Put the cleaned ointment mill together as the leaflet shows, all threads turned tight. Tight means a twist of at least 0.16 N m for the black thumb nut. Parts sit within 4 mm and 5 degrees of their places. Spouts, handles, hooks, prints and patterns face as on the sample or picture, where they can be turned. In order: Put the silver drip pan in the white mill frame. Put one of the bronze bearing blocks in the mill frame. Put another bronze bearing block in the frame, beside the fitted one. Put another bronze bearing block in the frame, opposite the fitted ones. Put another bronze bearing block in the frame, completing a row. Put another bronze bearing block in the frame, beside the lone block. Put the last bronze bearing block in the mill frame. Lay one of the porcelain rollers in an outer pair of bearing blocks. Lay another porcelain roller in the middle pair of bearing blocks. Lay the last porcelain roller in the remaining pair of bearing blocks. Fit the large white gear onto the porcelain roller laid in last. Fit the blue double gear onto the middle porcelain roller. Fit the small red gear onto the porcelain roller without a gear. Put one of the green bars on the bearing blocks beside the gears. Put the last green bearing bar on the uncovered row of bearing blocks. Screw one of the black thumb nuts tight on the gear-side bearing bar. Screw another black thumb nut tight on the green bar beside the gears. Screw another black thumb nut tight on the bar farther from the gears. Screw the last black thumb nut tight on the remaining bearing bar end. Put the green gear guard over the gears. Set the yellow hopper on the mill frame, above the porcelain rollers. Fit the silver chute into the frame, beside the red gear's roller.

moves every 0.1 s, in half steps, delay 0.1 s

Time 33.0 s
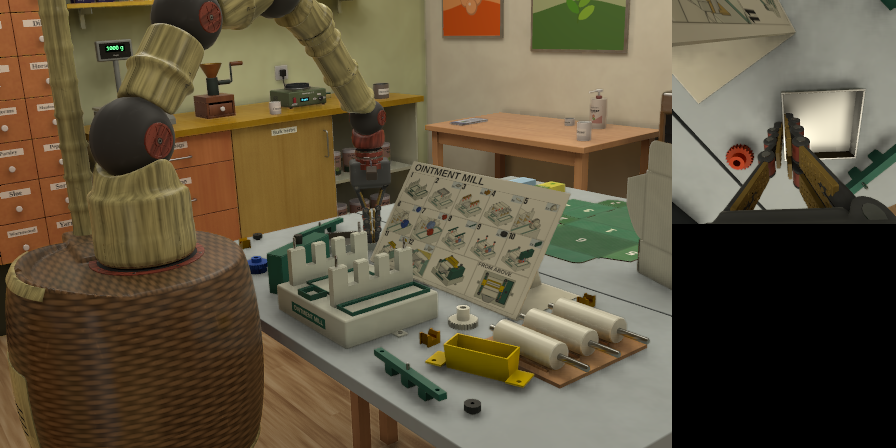C516 R514629671500600500400500494002e470487607

hold
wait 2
R499470496500498500500
R499442494500496500500
R498412482500492500500
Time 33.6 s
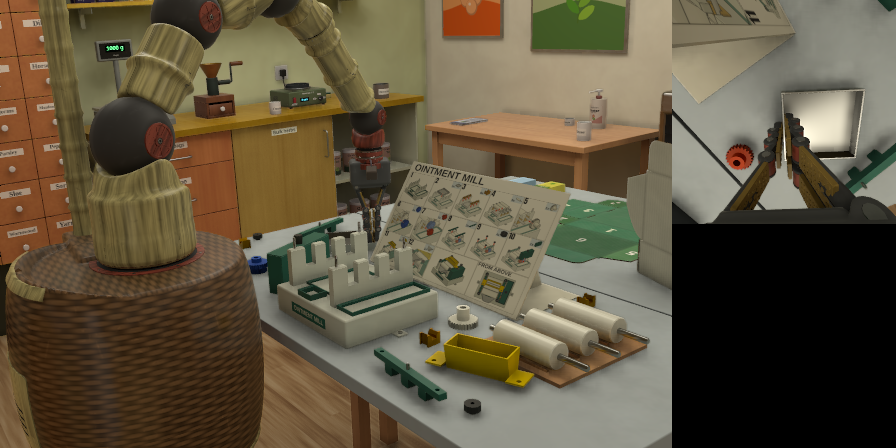C516 R514625671501600500400501493002e469483605

R495402462500488500500
R497400443500486500500
R497410427499484502500
R499424414499484502500
